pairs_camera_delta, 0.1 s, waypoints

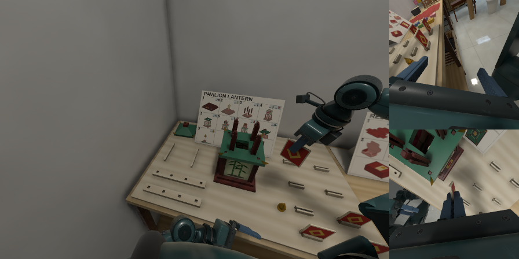R 323 60 455, -11 66 74, 85 -33 42, 3. L 154 363 401, 90 44 7, -41 88 -24, 110. Base. Camera 591, 0 -79 -62

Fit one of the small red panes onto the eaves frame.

R: position x=-73 y=-109 z=-3 rotation rx=-0.1 ry=+20.6 rz=+16.1 grip=-3 | L: position x=-1 y=+0 z=+0
